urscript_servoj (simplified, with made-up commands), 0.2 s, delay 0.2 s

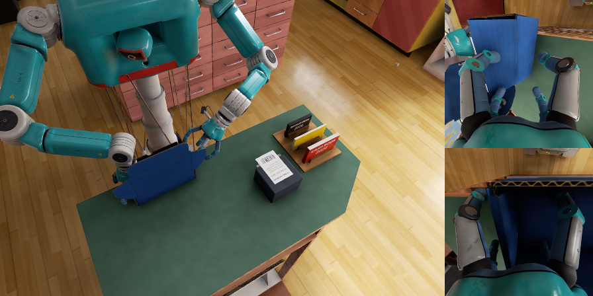R joints 60 41 -75 95 67 -82 18, 437 -190 17, 1 -8 -100, 66 75 -6, 122, tips 0 -67 123, 68 0 123, 0 68 123, -67 0 124. L joints 36 32 -40 100 75 -66 9, 434 50 93, 4 -71 -71, -76 44 -49, 79, tips 0 46 123, 47 0 124, 0 -46 123, -47 0 123. Torso joints 560. Base. Camera 1003 -132 918, -53 26 -81, 43 90 1
right: servoj([1.0475, 0.7160, -1.3144, 1.6571, 1.1780, -1.4280, 0.3094])
right: rq_move(8)
right: set_thumb([0.000, -0.067, 0.123])
right: set_index([0.068, 0.000, 0.123])
right: set_middle([0.000, 0.068, 0.123])
right: set_ring([-0.067, 0.000, 0.124])
left: servoj([0.6316, 0.5630, -0.7036, 1.7461, 1.3127, -1.1543, 0.1617])
left: rq_move(94)
left: set_thumb([0.000, 0.046, 0.123])
left: set_index([0.047, 0.000, 0.124])
left: set_middle([0.000, -0.046, 0.123])
left: set_ring([-0.047, 0.000, 0.123])
set_torso([0.560])
set_base([0.000, 0.000, 0.0000])

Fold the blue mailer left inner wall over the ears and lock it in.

right: servoj([1.0432, 0.6934, -1.3438, 1.6508, 1.1278, -1.4326, 0.3519])
right: rq_move(13)
right: set_thumb([0.000, -0.068, 0.122])
right: set_index([0.065, 0.000, 0.125])
right: set_middle([0.000, 0.066, 0.123])
right: set_ring([-0.068, 0.000, 0.123])
left: servoj([0.6565, 0.4924, -0.7454, 1.6856, 1.2625, -1.1330, 0.1789])
left: set_thumb([0.000, 0.047, 0.124])
left: set_index([0.047, 0.000, 0.123])
left: set_middle([0.000, -0.047, 0.123])
